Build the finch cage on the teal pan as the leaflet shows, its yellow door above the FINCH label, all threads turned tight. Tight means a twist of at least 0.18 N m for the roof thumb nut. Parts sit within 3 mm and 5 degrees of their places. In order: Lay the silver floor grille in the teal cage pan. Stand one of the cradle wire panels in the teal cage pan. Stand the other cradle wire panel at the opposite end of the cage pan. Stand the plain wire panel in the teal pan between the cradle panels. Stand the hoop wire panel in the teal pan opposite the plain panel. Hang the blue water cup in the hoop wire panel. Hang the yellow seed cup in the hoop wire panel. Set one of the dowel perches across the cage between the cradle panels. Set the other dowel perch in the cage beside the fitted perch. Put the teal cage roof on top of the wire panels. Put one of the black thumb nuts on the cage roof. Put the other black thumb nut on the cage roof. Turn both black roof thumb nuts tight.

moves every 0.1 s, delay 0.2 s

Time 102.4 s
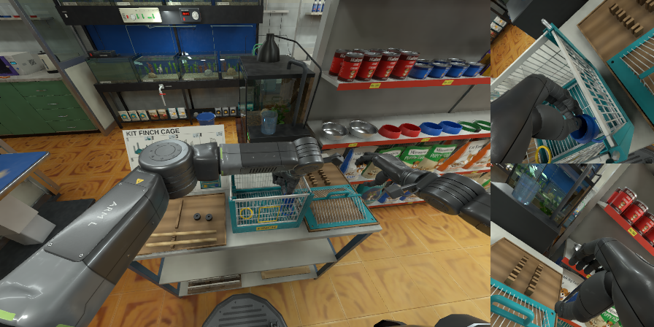C544 R604606349495588547490453588060t515509624i521584626m504584626r488584622l472587609e634565232 L537621337501597475512475404000t514459625i523446625m506447626r490458557l478459552e460563309 E495543

L499512497
L499512497
L499512496
L499510497e503510498
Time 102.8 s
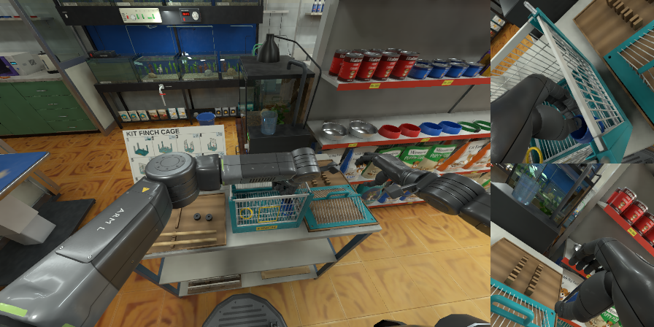C544 R604606349495588547490453588060t515509624i521584626m504584626r488584622l472587609e634565232 L537627337501597475512475404000t514459625i523446625m506447626r490458557l478459552e460569308 E495543

L499506497e502509498
Lt500494498m500504498
Lt500498500i500501500m500501500
Lt500501500i500499500m500499500
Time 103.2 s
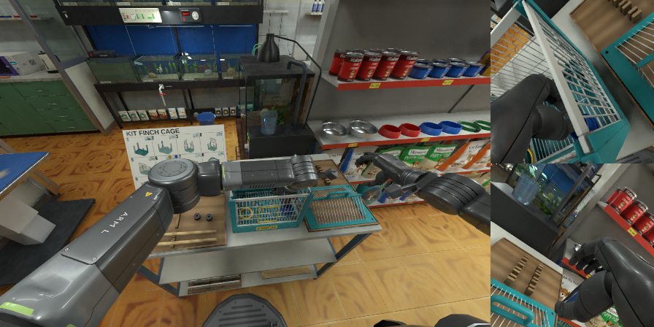C544 R604606349495588547490453588060t515509624i521584626m504584626r488584622l472587609e634565232 L537631336501597475512475404000t514459625i523446625m506448626r490458557l478459552e460571308 E495543

Lt500501500i500498500m500498500
Lt500501499i500497500m500497500
Lt500502500i500497500m500497500
Lt500505500i500495500m500493500r500501501l500500501
